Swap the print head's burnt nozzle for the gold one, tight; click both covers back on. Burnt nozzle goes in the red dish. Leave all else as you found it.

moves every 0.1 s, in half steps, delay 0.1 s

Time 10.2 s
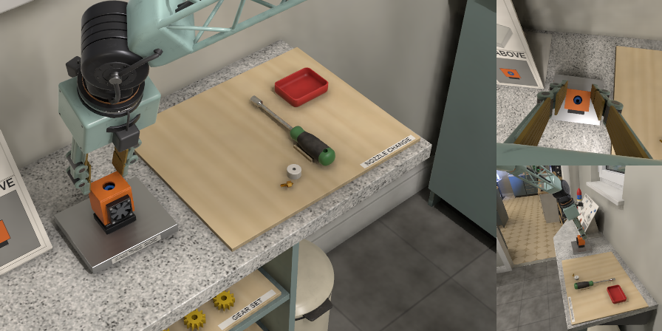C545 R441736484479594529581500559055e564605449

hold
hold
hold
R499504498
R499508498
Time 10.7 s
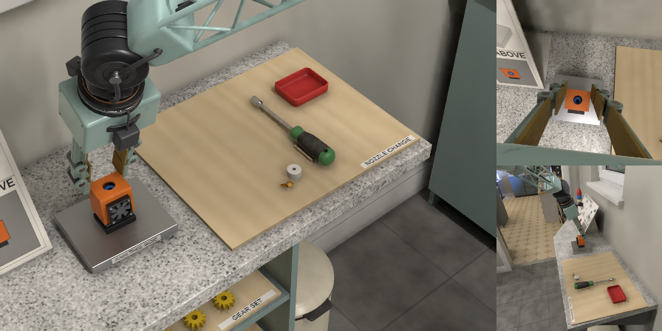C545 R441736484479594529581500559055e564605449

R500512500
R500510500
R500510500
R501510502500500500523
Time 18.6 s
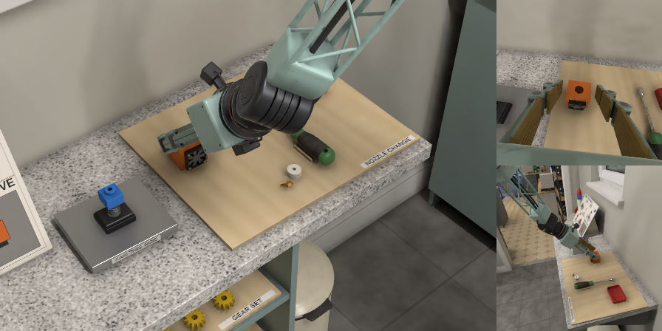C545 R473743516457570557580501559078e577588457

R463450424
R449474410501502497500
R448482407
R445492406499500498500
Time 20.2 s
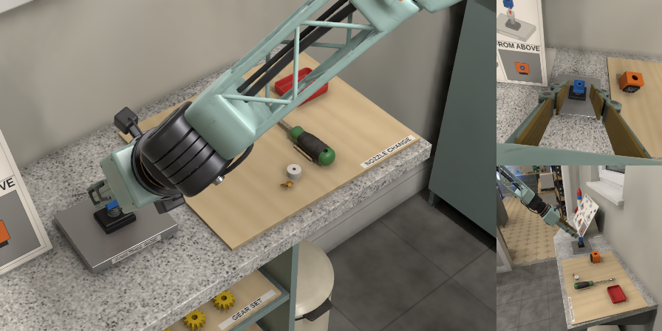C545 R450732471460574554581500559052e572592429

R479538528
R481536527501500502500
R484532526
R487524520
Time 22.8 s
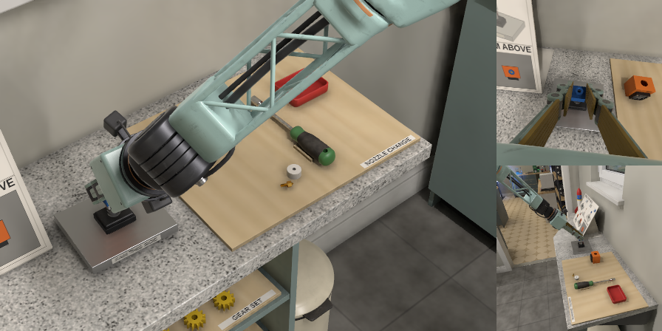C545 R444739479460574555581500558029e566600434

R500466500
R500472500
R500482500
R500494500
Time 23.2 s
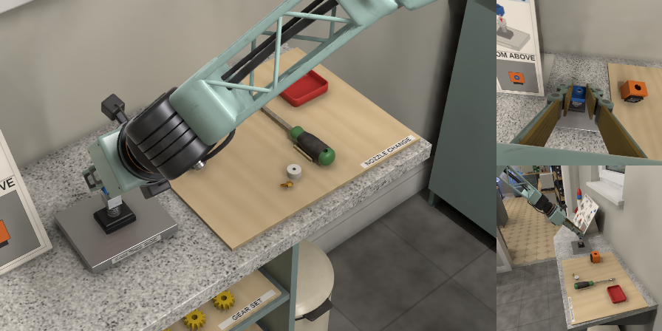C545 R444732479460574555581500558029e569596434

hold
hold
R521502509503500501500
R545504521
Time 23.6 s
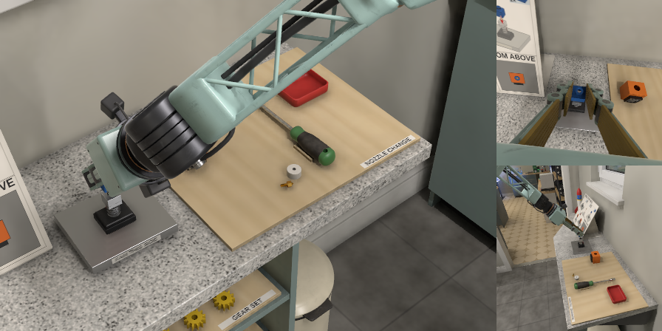C545 R444732479461574555581500558029e569595434

R567508534503500501500
R583512540502500499500
R591520545
R593526545501502497500
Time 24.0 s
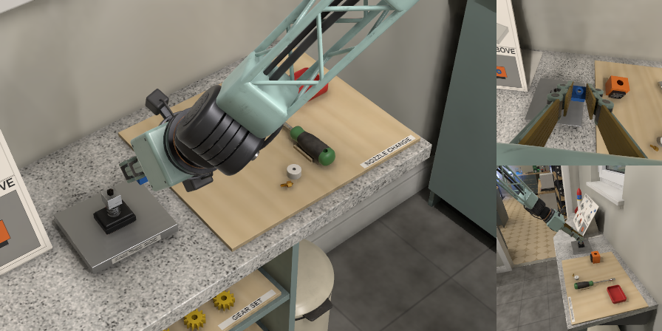C545 R460734486458571556580501559029e574588437

R591534545
R589540544499504496500
R583546540496504495500
R572554534495502493500
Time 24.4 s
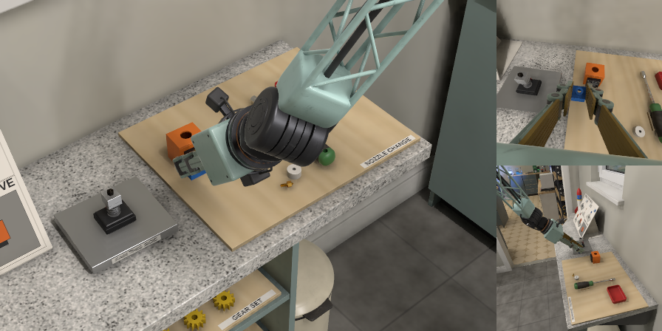C545 R479742495458572556581501559029e579583443

R543558522496502495500
R517556510
R503544501
R500526500
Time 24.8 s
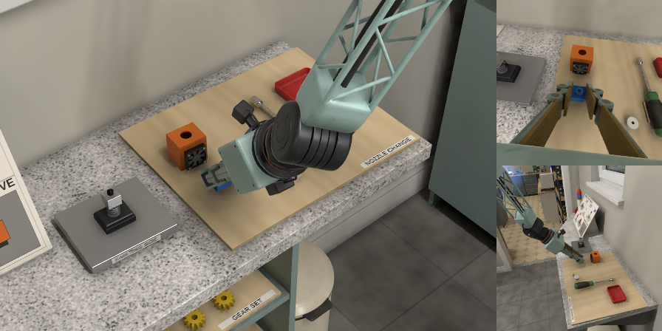C545 R487754499460574554581500559029e577586448

R500512500
hold
R500500500
hold
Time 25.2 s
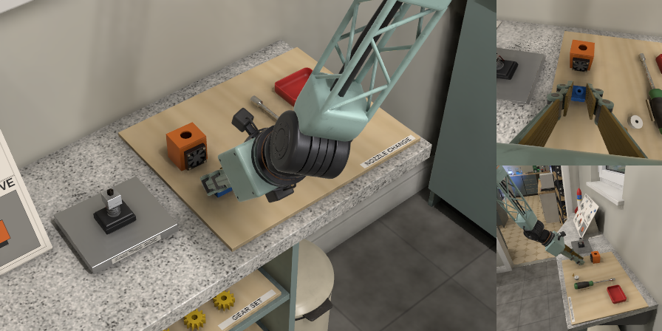C545 R487756499460574554581500558029e575589448

R500500500500500500522
hold
hold
hold
hold
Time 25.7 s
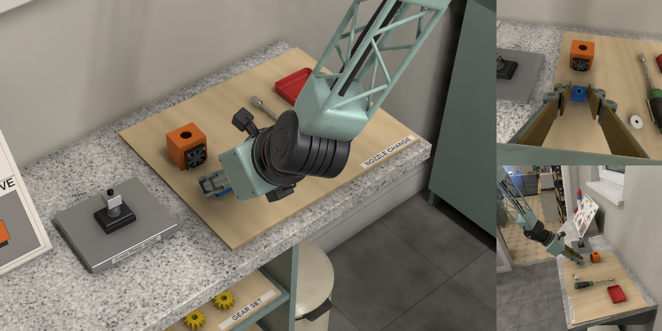C545 R487756499460574554581500558047e575589448

hold
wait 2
R502480495
R509458490500500500504
R523438489502500499500
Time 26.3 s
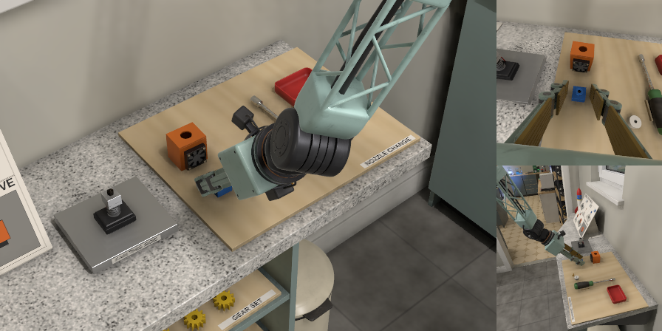C545 R487753499460574555581501559052e576588448

R539438495506500498500
R561460512509498494500
R582488532512498493500
R590506542514498492500
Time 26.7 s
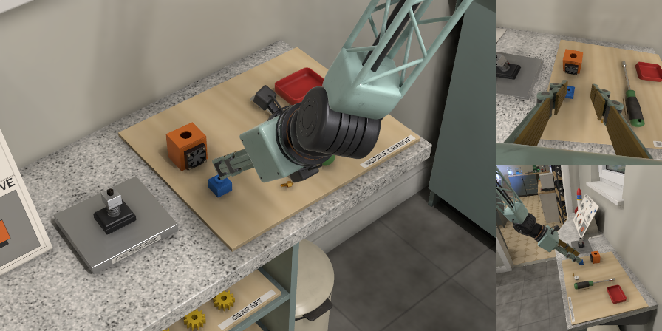C545 R498743499461572557580496560056e584577446

R592508541515498494500
R592508543513498495500
R592510541512498493500
R589508540510498494500
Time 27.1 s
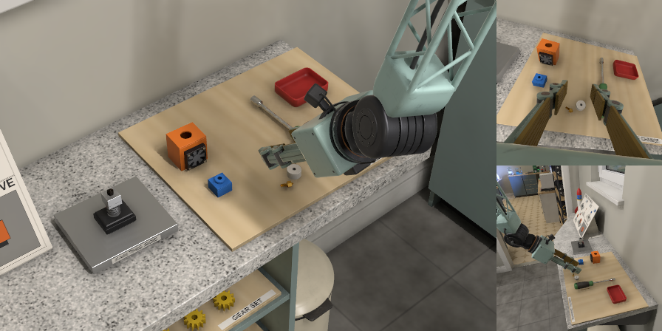C545 R517744508460568562577489562056e587575450

R579506535509498494500
R563506529
R544504519503502497500
R522502511
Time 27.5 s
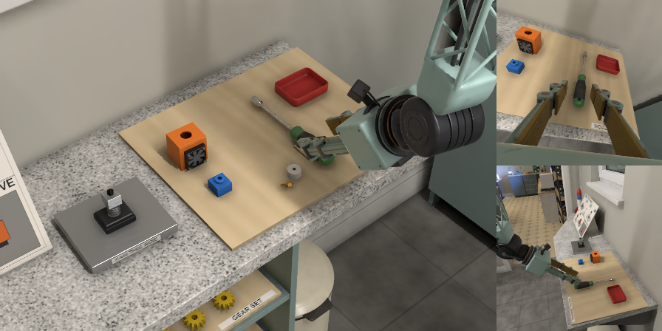C545 R533745514460566564575484564056e589573456

hold
hold
R500502500
hold
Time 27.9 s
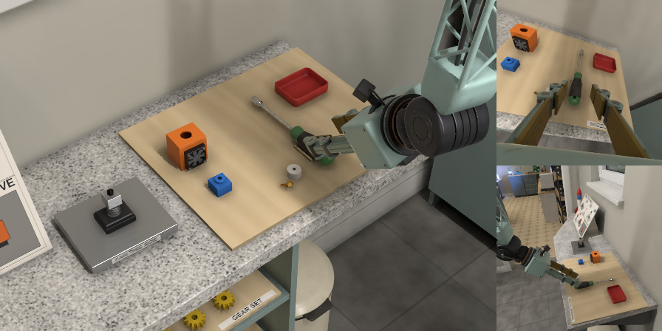C545 R534745515461566564576483563056e589573457

hold
hold
R488510503500504500500
R478522509500506500500
R475532519
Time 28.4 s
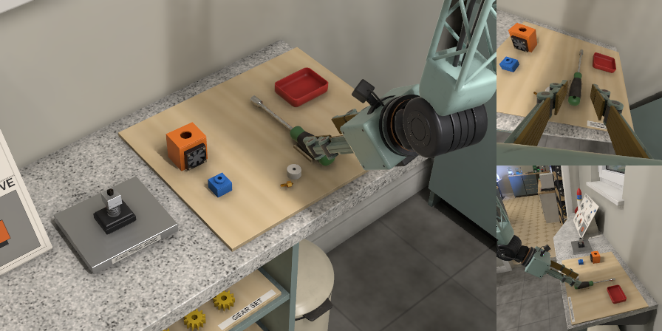C545 R534746516462566565577483562056e588574457

R481532527502502499500
R483526528
R487522522
R494512513
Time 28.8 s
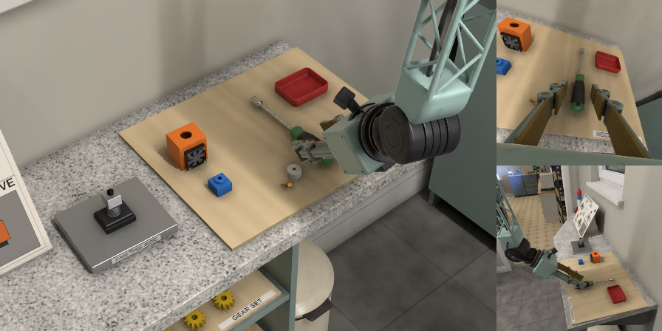C545 R529753521464566566578482560056e583581460

hold
hold
R500498500498500501460
R500500500498500501460
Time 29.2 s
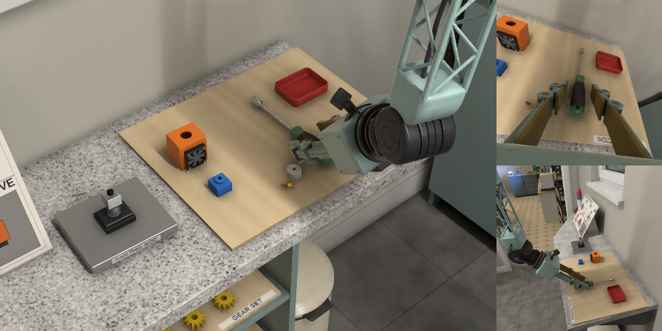C545 R528754522464565566578482560056e582583461

R500500500500500500460
R500500500500500500460
R500500500500500500464
hold
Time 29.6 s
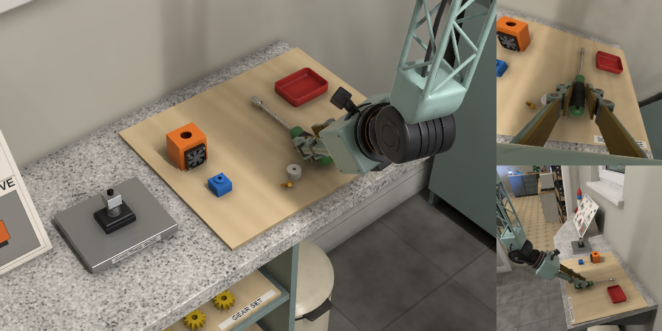C545 R528754522464566566578483560031e582583462

hold
hold
R500484500
R500464500
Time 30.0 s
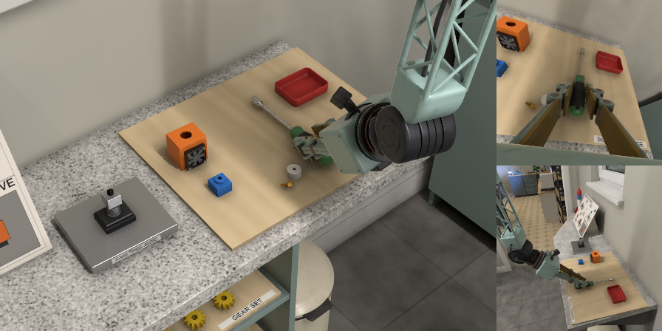C545 R528754522464566566578483560031e582583462

R502446499
R500438500
R500448500
R498462501
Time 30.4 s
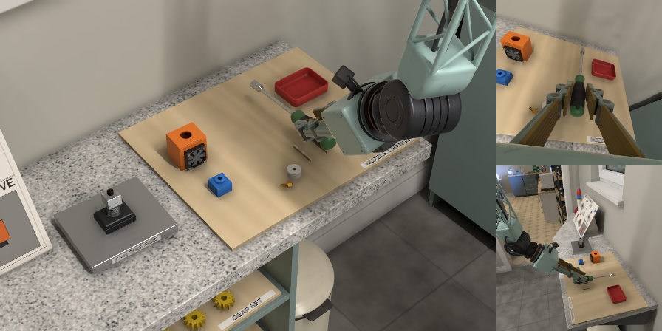C545 R528742522464566566578483560031e589574460

R498482501
hold
hold
hold
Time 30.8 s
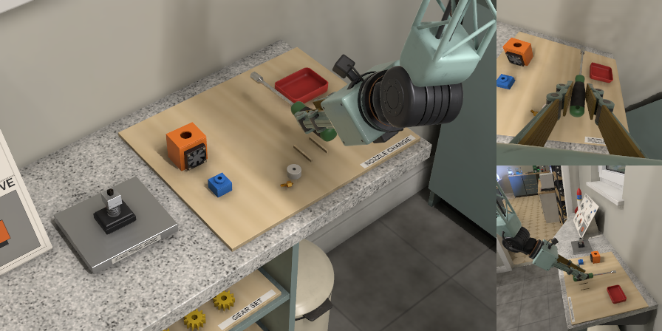C545 R528739522464566566578483560031e593570459

R488490492500486496500
R474482484501472491500
R461472477502460488500
R450466471503450486500
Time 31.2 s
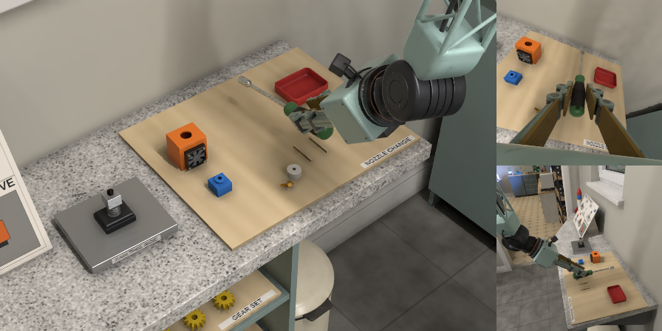C545 R524737520459567561568478570031e595569460

R444462466507442484500
R443460465509438484500
R441460465511438485500
R442458467514438486500
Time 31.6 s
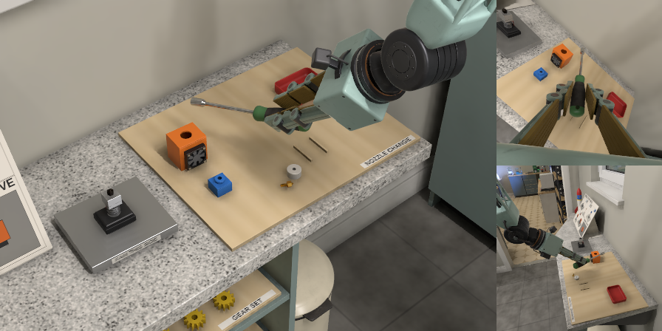C545 R512729513446570546530466589031e603562462

R444460466517438484500
R444458466520438486500
R444458468525438486500
R444460468526440485500
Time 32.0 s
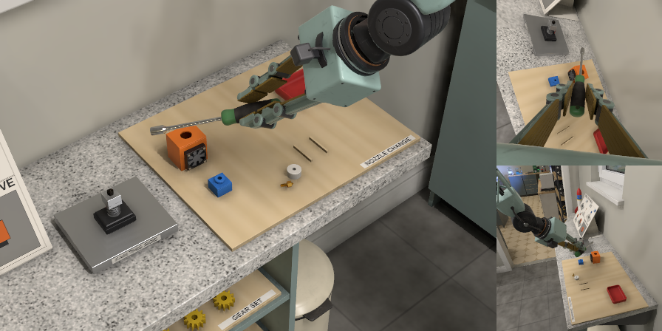C545 R500721505438573530484452586031e609558463

R441460465526442483500
R438456462525446481500
R430450459521452477500
R424448455520456475500
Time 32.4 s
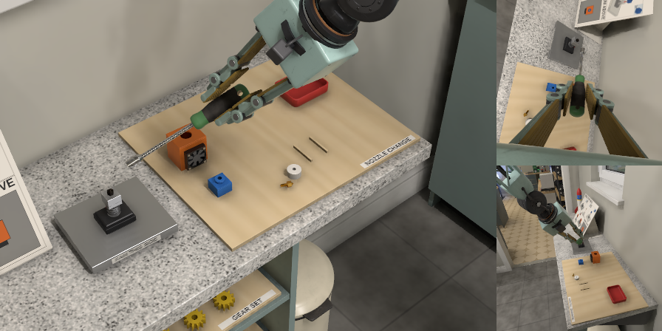C545 R488712498440578518444444561031e612556462

R430452459525456477500
R437458461532450483500
R447464469536448488500
R450466471539448489500
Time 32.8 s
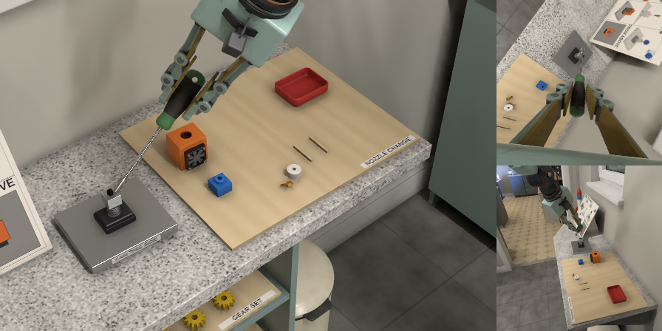C545 R473702490451586515418449524031e607558457

R450468472543450489500
R450466472544452487500
R450466472544454487500
R451466474546454486500
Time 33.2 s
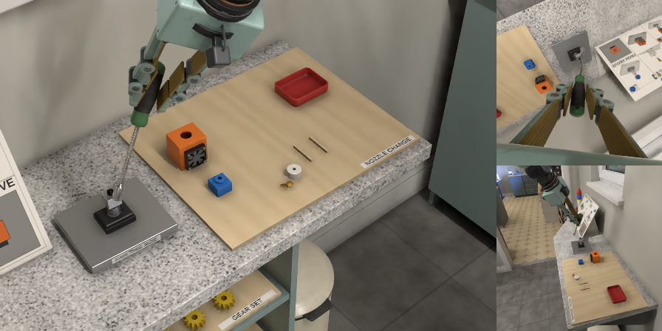C545 R463695484454586524412459476031e602561451

R450466472547456488500
R450466472547458488500
R455478475547464488500
R461496479541470488500
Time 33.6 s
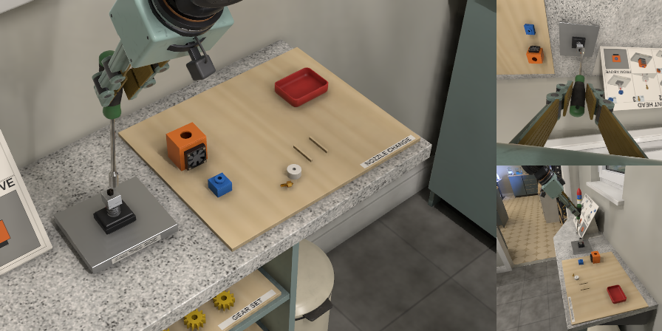C545 R452688478455581537423485438031e596565442

R475516486526482494500
R490530496513492499500
R497526499
hold
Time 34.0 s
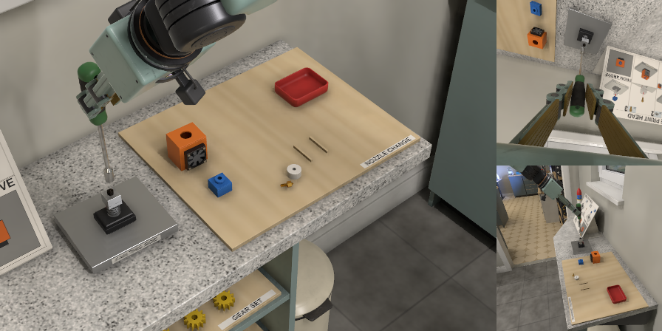C545 R448692476453576545431500428031e591570437

hold
hold
hold
R499510498
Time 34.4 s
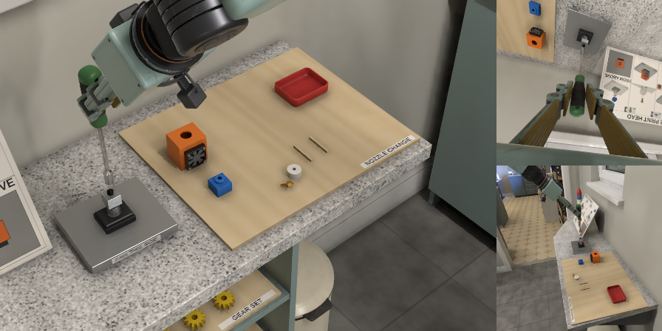C545 R448693476453576545431500428031e590570437

R499522498498500501500
R499524498
R500516500500496500500
R502506499500492500500
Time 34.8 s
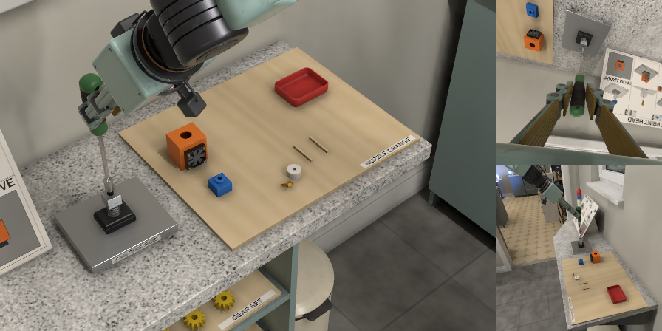C545 R448697475453576544431499428031e589572437

R503502503498486501500
R504500505498480501500
R502502506500476500500
R502502506500474500500
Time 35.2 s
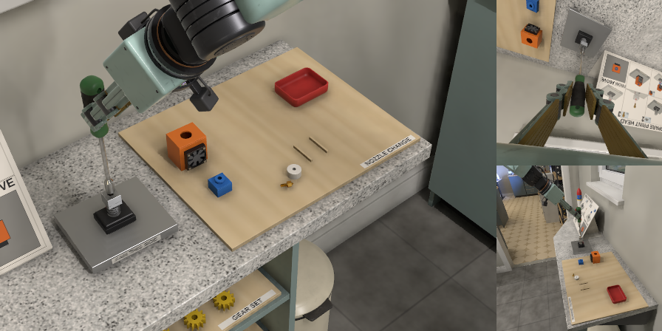C545 R448697476448576538440499420031e591570439

R502502506500474500500
R502502506499474498500
R502504506499476498500
hold
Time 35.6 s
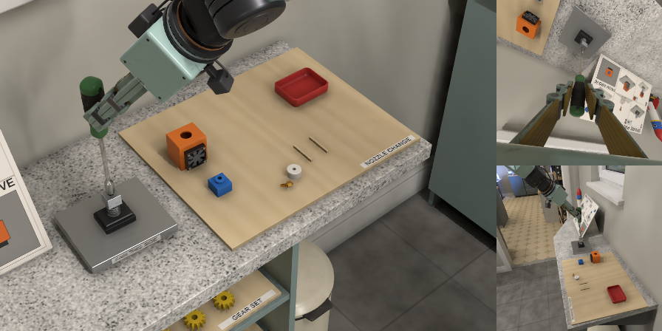C545 R449698477441576527457499410031e595567445

R502504499500502500500
R499506496500508500500
R499506496502508499500
R500502500
